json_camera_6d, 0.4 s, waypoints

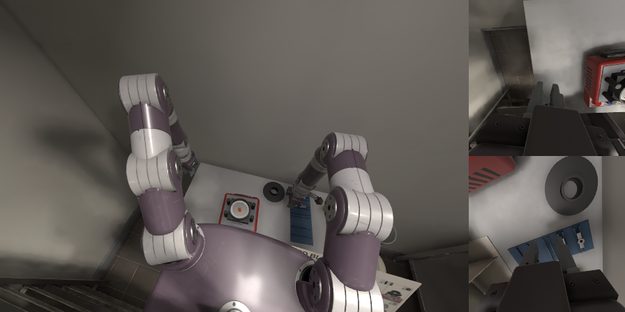R 283 228 885, -2 58 81, 37 -75 55, 36. L -209 74 831, 0 59 81, 87 40 -29, 17. Base. Camera 966, 0 -59 -81
{"right": {"position": [0.283, 0.228, 0.885], "rotation": [-0.929, -0.310, 0.200, 0.368, -0.749, 0.550], "gripper": 0.036}, "left": {"position": [-0.209, 0.074, 0.831], "rotation": [0.500, -0.698, 0.512, 0.866, 0.404, -0.294], "gripper": 0.017}, "base": [0.000, 0.000, 0.000]}

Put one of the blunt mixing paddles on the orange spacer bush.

{"right": {"position": [0.361, 0.250, 0.938], "rotation": [-0.978, -0.174, 0.118, 0.210, -0.792, 0.573], "gripper": 0.036}, "left": {"position": [-0.209, 0.074, 0.830], "rotation": [0.500, -0.698, 0.513, 0.866, 0.405, -0.293], "gripper": 0.017}, "base": [-0.001, 0.000, 0.000]}
